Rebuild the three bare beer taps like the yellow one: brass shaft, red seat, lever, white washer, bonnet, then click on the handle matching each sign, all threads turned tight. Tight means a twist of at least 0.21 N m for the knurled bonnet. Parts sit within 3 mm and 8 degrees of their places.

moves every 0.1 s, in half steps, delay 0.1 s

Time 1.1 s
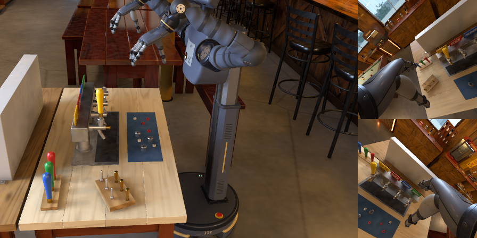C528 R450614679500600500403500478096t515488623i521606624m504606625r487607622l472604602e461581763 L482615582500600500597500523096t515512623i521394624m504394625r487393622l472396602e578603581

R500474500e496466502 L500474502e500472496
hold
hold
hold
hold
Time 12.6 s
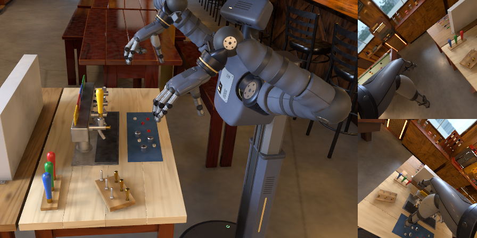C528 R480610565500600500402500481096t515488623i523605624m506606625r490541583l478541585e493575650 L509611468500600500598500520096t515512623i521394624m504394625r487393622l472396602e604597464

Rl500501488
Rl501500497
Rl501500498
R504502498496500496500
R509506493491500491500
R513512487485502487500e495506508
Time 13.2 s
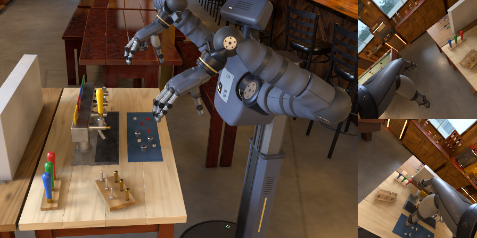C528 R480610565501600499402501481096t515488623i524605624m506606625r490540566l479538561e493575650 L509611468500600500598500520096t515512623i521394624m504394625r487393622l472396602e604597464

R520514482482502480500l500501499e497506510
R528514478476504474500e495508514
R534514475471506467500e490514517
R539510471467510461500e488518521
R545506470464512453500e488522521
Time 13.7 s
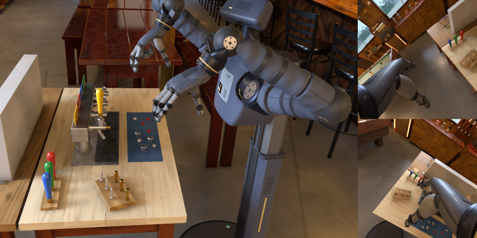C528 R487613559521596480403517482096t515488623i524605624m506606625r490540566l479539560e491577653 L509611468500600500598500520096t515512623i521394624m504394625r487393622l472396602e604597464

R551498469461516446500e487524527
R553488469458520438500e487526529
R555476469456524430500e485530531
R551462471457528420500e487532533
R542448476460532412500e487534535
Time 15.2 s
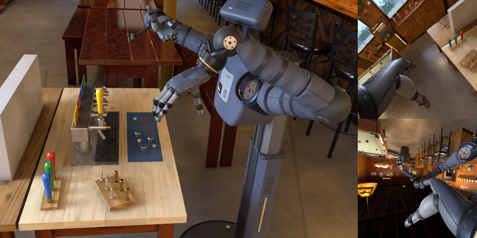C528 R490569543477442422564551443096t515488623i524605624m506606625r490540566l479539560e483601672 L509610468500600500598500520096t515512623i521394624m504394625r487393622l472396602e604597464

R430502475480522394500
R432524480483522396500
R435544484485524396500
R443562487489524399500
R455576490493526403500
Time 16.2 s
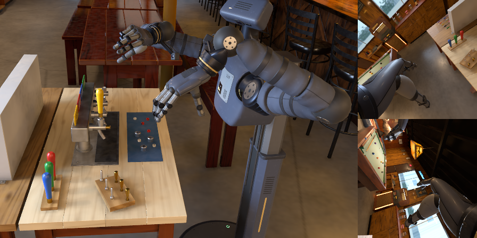C528 R461599538424552461501440420096t515488623i524605624m506606625r490540566l479539560e477611651 L509611468500600500598500520096t515512623i521394624m504394625r487393622l472396602e604597464

R518586520512530437500
R520580526513530441500
R517574534513532443500
R512568541513532447500
R506558543513532451500
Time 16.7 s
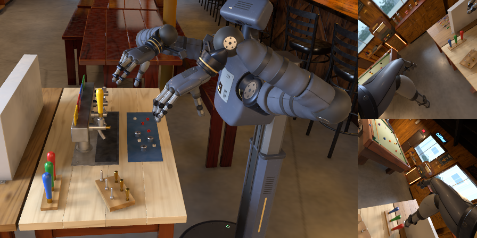C528 R467624545459590484449463423096t515488623i524605624m506606625r490540566l479539560e476616645 L509611468500600500598500520096t515512623i521394624m504394625r487393622l472396602e604597464

R500546542510528457500
R497534536507524465500e499506512
R495528532507520470500
R496518524506516478500
R496512518503510484500
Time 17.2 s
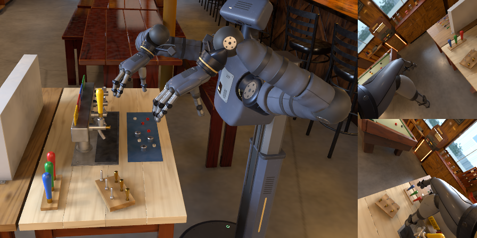C528 R469636556493600498423493437096t515488623i524605624m506606625r490540566l479539560e476619646 L509611468500600500598500520096t515512623i521394624m504394625r487393622l472396602e604597464

R499506510501506492500
hold
R500500500
hold
hold
R496522500500496500500t500508501i500489501m500492500
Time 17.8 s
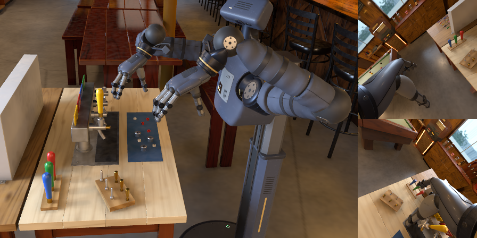C528 R469638558500600500419500441096t515488623i524605624m506606625r490540566l479539560e475620647 L509611468500600500598500520096t515512623i521394624m504394625r487393622l472396602e604597464

R490550499500494500500t500512501i500485501m500488500
R484578499502492500500t500512501i500487500m500488500
R480594496500490500500t500512500i500489500m500488500
R478606496500490500500t500513500i500488500m500488500e504560520
R480608496500490500500t500513500i500487500m500488500e506560523
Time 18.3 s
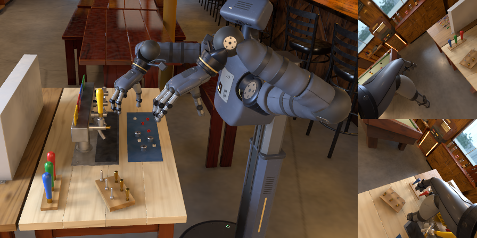C528 R465655557500600500424500436070t515504624i524587625m506590625r490540566l479539560e475629650 L509611468500600500598500520096t515512623i521394624m504394625r487393622l472396602e604597464

R480608498500490500500t500512500i500488500m500488500e508558521
R478608498500490500500t500511500i500490500m500488500e510560519
R478606496500488500500t500510500i500495500m500489500e511552511
R478608496500488500500t500503500i500496500m500495500
R478608496498490502500t500503500m500497500
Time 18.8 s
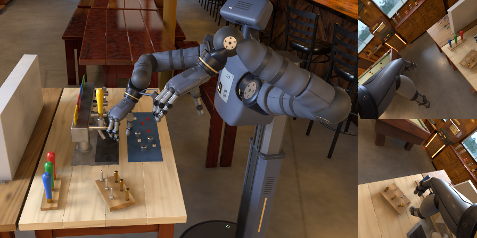C528 R460684556500600501431501428036t515521624i524571625m506572625r490540566l479539560e478645654 L509611468500600500598500520096t515512623i521394624m504394625r487393622l472396602e604597464

R480606496498490502500t500501500
R482600496500490500500t500506499i499497499m500496499r500500499l500500499
R484592497500490500500t500502500i500499500m500499500r500501500l500499500e513534495
R488574499i500501500r500500501
R492556499r500500501
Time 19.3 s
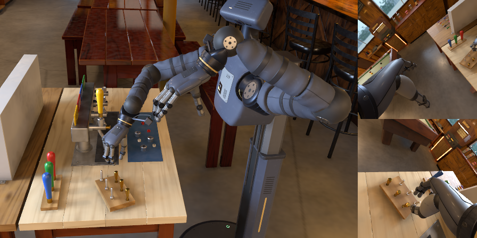C528 R454711555500600501437501422029t515525624i523568625m506569625r490540566l479539559e482657654 L509611468500600500598500520096t515512623i521394624m504394625r487393622l472396602e604597464

R496530500500498500500
R500510500l500501500
hold
hold
hold
hold
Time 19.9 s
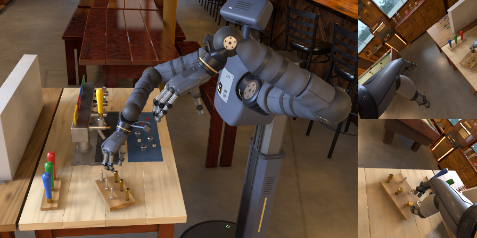C528 R454716555500600501438501421031t515524624i524570625m506570625r490540566l478539560e483660653 L509611468500600500598500520096t515512623i521394624m504394625r487393622l472396602e604597464

hold
R497518506498500500500t500503500i500499500m500499500
R497536510t501507499i500497500m500497499r500500498l501500499
R499544508t500502500i500499500m500499500r500500499l501500500
R500538504t500507498i500496499m500496499r500500499l500500499
R500522500t500501500i500499500m500499500r500500501l500500501
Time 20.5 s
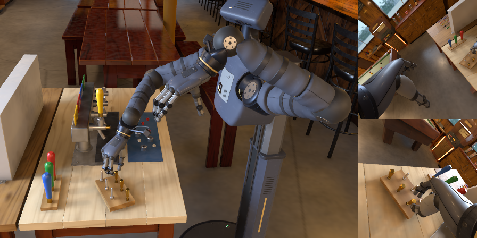C528 R453723557500600500438500422025t515528624i524568625m506568625r490540565l479539559e484663654 L509611468500600500598500520096t515512623i521394624m504394625r487393622l472396602e604597464

Rt500506498i500497499m500497499r500500499l500500499
Rt500496501i500502501m500501501r500500501l500500501
Ri500500501
Rr500500501
Rt500503501i500494500m500495500
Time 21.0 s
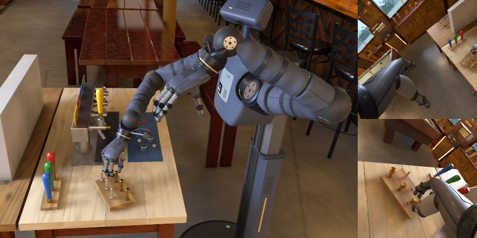C528 R453725557500600500438500421024t515528624i524567626m506567625r490540566l478539560e485665654 L509611468500600500598500520096t515512623i521394624m504394625r487393622l472396602e604597464

Ri500493500
Rt500505500i500493500m500494500
Rt500506500i500493500m500495500
Rt500505500i500493500m500495500
Rt500505500i500493500m500495500
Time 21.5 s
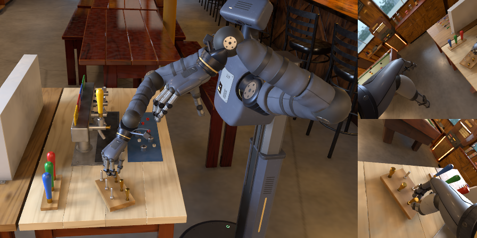C528 R453725557500600500438500421011t515533625i524558626m506559626r490540566l478539560e485665654 L509611468500600500598500520096t515512623i521394624m504394625r487393622l472396602e604597464

Rt500502499i500497499m500499499
Rt500508497i499496498m500497498r500500499l501500499
Rt501514495i498494497m500495497r500500497l501500497
Rt502517494i498492497m500493497
R500492500r500500497l501500497
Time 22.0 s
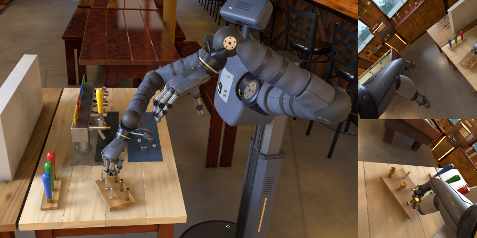C528 R453725557500600500438500421007t515535624i524556626m506558625r490540564l479539558e485665654 L509611468500600500598500520096t515512623i521394624m504394625r487393622l472396602e604597464

R500472500t502515495r500500497l501500497
R500450502t502511497i498494498m500494498r500500497
R501436506t502510498m500495498r500500497l500500498e487468513
R505436513500500504500t502511497m499494498r500500497l500500498e486466519
R509450529503496514500t502513496i498493497m499493497l500500498
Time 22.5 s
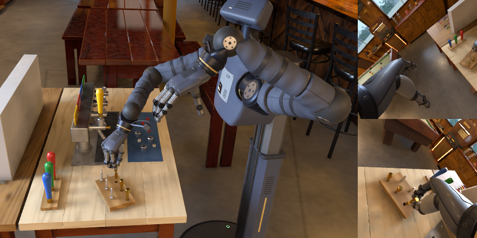C528 R453715557500600500438500421007t515535625i524556626m507558626r490540560l479540554e483661656 L509611468500600500598500520096t515512623i521394624m504394625r487393622l472396602e604597464

R514470545506492525500t502515495i498492497r500501498l500501498
R517484560507490533500r500501498
R520492566507488537500l500501499
R521496572507488537500r499501499l500501499
R521498574507488535500
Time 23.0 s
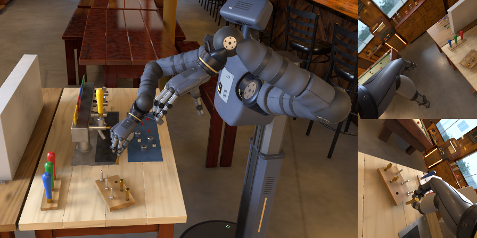C528 R457708571473596503446488416006t515535625i524556626m506558625r491541557l479541552e484658669 L509611468500600500598500520096t515512623i521394624m504394625r487393622l472396602e604597464

R519496580507488535500
R514498584507488535500r500502499l500501499e539492582
R511500579507490537500
R509502573507490537500
R508500565507488537500
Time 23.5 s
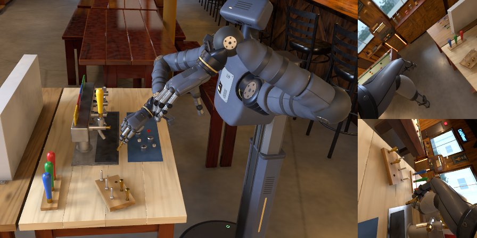C528 R460707592443582504461478411006t515535625i524556626m506558625r490543556l478542551e494658690 L509610468500600500598500520096t515512623i521394624m504394625r487393622l472396602e604597464

R504500563507488537500
R502502562507488537500
R502502564507490537500
R502500566507490537500e552484551
R500500570507488537500
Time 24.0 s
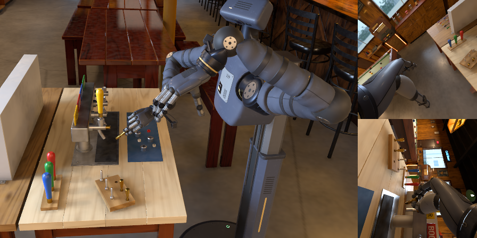C528 R460707609419558501479473406006t515535624i524556626m506558625r490543556l478542551e509657706 L509611468500600500598500520096t515512623i521394624m504394625r487393622l472396602e604597464

R497502572507488537500
R499504572509490537500
R499502572507490537500
R498500570507488537500
R496502566507488537500
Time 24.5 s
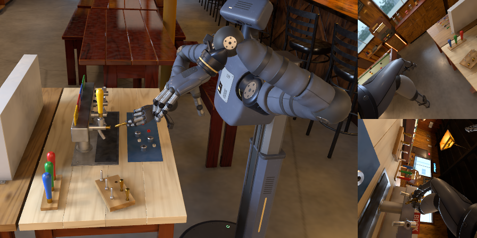C528 R459706629404529495497476403006t515535624i524556626m506558625r490543556l478542551e522651718 L509611468500600500598500520096t515512623i521394624m504394625r487393622l472396602e604597464

R496502560507488537500
R495502554507488535500
R490502547505490529500
R477500532503496516500
R470498519
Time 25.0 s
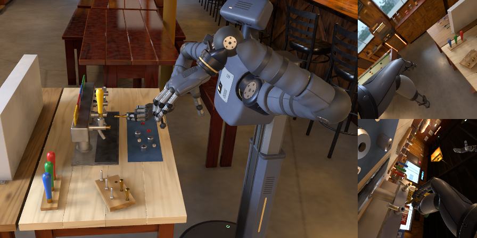C528 R457706643401501486513482402006t515535624i524556626m506558625r490543556l478542551e527648721 L509611468500600500598500520096t515512623i521394624m504394625r487393622l472396602e604597464

R479498508
hold
hold
Rt501514495m500493496
hold
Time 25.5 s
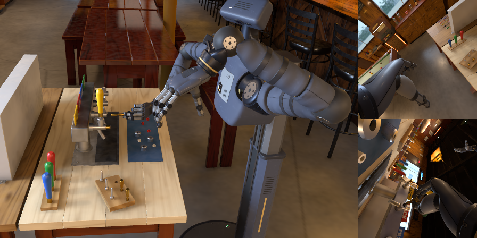C528 R453706645401500487513483402006t515535624i524556626m506558625r490543556l478542551e526648720 L509611468500600500598500520096t515512623i521394624m504394625r487393622l472396602e604597464

hold
hold
hold
hold
R486498499500498502500
R474500500
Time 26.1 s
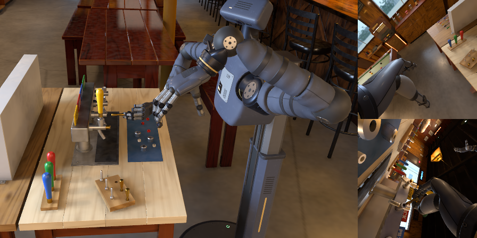C528 R453706645401500487513483402006t515535624i524556626m506558625r490543556l478542551e526648720 L509611468500600500598500520096t515512623i521394624m504394625r487393622l472396602e604597464

R472500499e485502493
R480498498
R484498499
R486500499
R482500498
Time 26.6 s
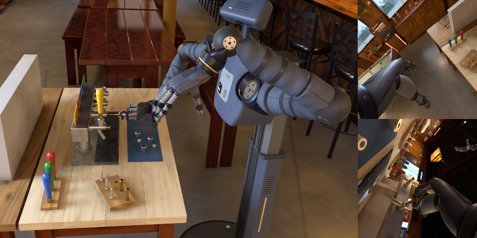C528 R447706644401500486514483402006t515535624i524556626m506558625r490543556l478542551e523649719 L509611468500600500598500520096t515512623i521394624m504394625r487393622l472396602e604597464

R480500498
R486498497
R494498497
hold
hold
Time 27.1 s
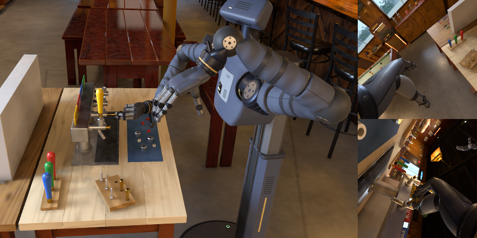C528 R444706644401500486514483402006t515535624i524556626m506558625r490543556l478542551e522650718 L509611468500600500598500520096t515512623i521394624m504394625r487393622l472396602e604597464

R490500499
R480500498
R476498496
R478498496
R484498501
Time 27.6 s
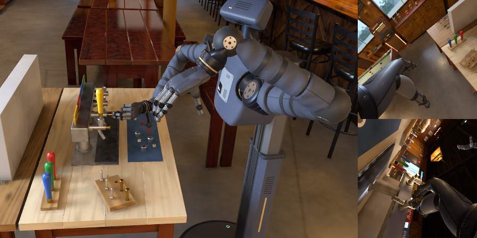C528 R440705643401500486514483403006t515535624i524556626m506558625r490543556l478542551e520651717 L509611468500600500598500520096t515512623i521394624m504394625r487393622l472396602e604597464

hold
R496498500
R494496497
R494498495
R494500495
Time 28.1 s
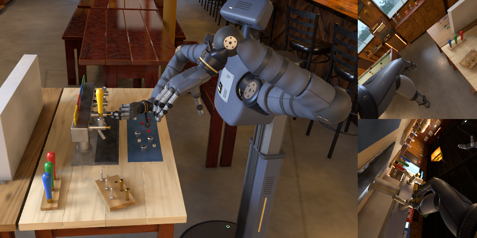C528 R439705643401500486514483402006t515535624i524556626m506558625r490543556l478542551e520651716 L509610468500600500598500520096t515512623i521394624m504394625r487393622l472396602e604597464

hold
R492502499
R490502501
R490500501
R490496501
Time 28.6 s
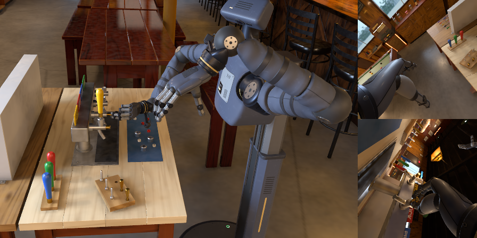C528 R439706643401500486514483403006t515535624i524556626m506558625r490543556l478542551e519651716 L510610468500600500598500520096t515512623i521394624m504394625r487393622l472396602e604597464

R488494499
R482496496
R476498496
R474498496
R476498496
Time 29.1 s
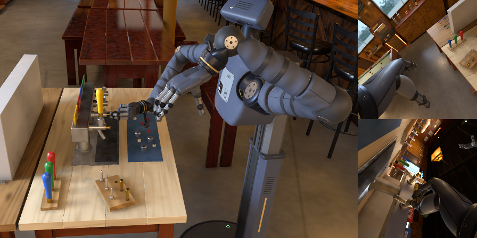C528 R437706643401500486514483402006t516535624i524555626m506557624r490543556l478542551e519652716 L510610468500600500598500520096t515512623i521394624m504394625r487393622l472396602e604597464

Rt499514495m500495498
R486498497
hold
hold
R500500500
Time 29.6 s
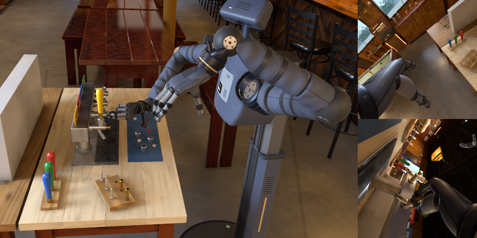C528 R435706643401500486514483402002t515537623i524554625m506556624r490543556l478542551e518652715 L509610468500600500598500520096t515512623i521394624m504394625r487393622l472396602e604597464

hold
hold
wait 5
Rt500511497m500496499
Rt500505499i499497499m500498500
Rt500499500i500501500m500500499
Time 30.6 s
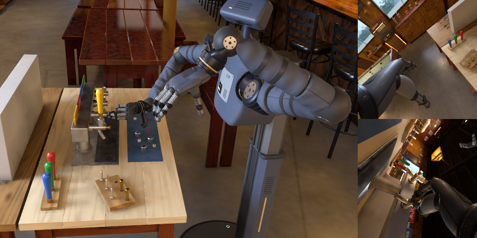C528 R435706643401500486514483403002t515537623i524554625m506556624r490543556l478542551e518652715 L509611468500600500598500520096t515512623i521394624m504394625r487393622l472396602e604597464

Rt500498500i500502500m500502500
Rt500497500i500503500m500503500
Rt500497500i500504500m500504500
Rt500492500i501511500m500507500r500499502l500499502
Ri500511500m500507501r500499504l500499503
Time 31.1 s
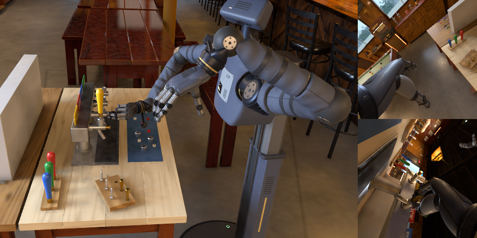C528 R435706643401500486514483403009t515534624i524557625m506559624r490543556l478542551e518652715 L509611468500600500598500520096t515512623i521394624m504394625r487393622l472396602e604597464

Rt500495500i500507500r500497505l501498506
Rr500499506l500499503
Rm500501500r500500504
Rm500501500r500501503l500500502
Rr500500502
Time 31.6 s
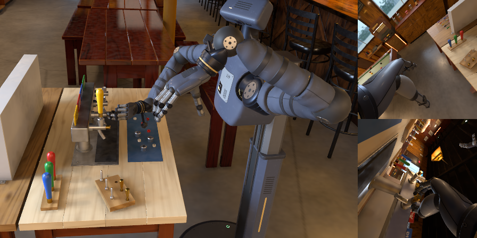C528 R435706643401500486514483403024t515527624i524567625m506566625r490541563l478540556e518652715 L509611468500600500598500520096t515512623i521394624m504394625r487393622l472396602e604597464

R504500500r500500502
R510498499l500500502
R514498499r500499501
R514498499
R512498499l501499501
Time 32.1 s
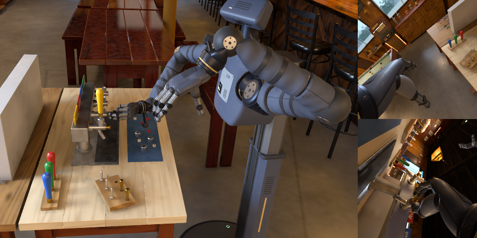C528 R437705643401500486514483402025t515527624i524567625m506567625r490540566l478540559e519652716 L509611468500600500598500520096t515512623i521394624m504394625r487393622l472396602e604597464

hold
hold
Rt500499500
Rt500504500i500495500m500495500
R500500500
Ri500495500m500495500
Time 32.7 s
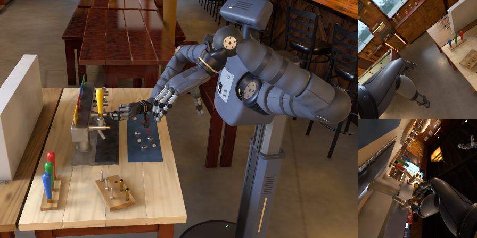C528 R438705642401500486514483402021t515528624i524564625m506564625r490540566l479539560e519651716 L509611468500600500598500520096t515512623i521394624m504394625r487393622l472396602e604597464

Rt500503500i500495500m500495500
Rt500503500i500495500m500495500
Ri500495500m500495500
Rt500498500i500498500m500495500
Ri500500499m500495500
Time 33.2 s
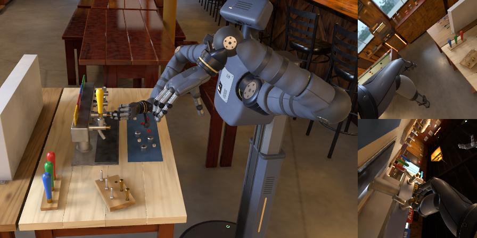C528 R438705642401500486514483402011t515532624i524558626m506557625r490540566l479539560e519651716 L509611468500600500598500520096t515512623i521394624m504394625r487393622l472396602e604597464

Rm500495500
Rt501504499i499497499m500499499
Rt501510498i499494499m500499498r500501498l500500498
Rt501514496i499492498m500497497r500500497
Rt502514497i499492498r500500497l501500497
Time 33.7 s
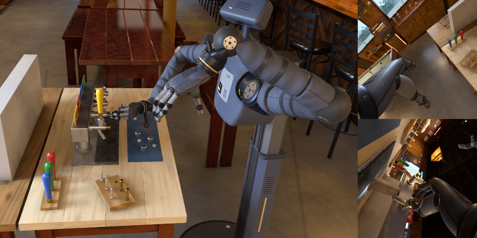C528 R438705642401500486514483403007t514532624i524557625m506552624r490540565l479539559e519651716 L509611468500600500598500520096t515512623i521394624m504394625r487393622l472396602e604597464

Ri498491497r500500497
Rr500500497l501501498
Rt504510497m500498500r500500497l500500498
Rt504508498m500499501r500500497l500500498
Ri498492497l500500498
Rr500501497l500501498
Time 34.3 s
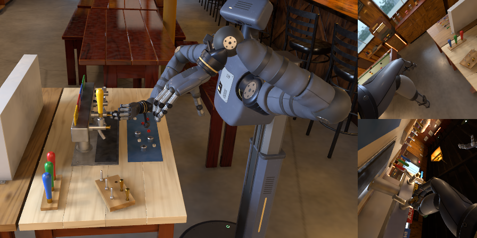C528 R438705643401500486514483402005t514534624i524557626m506550624r490540560l479539555e519651716 L509611468500600500598500520096t515512623i521394624m504394625r487393622l472396602e604597464

R502498502l500501498
R504496502
R502496502r499501499l500501498
hold
R498498500
